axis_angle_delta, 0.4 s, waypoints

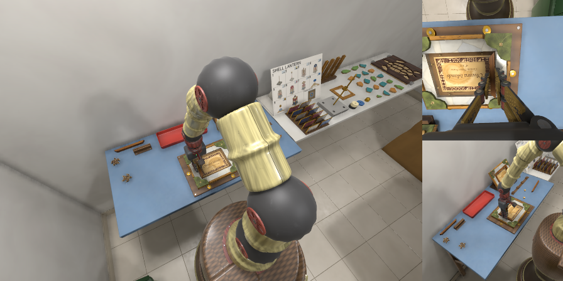R 449 -16 53, -4 -1 -100, 8 100 -1, 12. Base. Camera 39 154 899, 50 -30 -81, -52 -86 0

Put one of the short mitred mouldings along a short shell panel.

position: -0.1 0.1 -0.6; rotation: 0.28 -0.96 -0.06 0.8; gripper: 0.0
base: 0.0 0.0 0.0
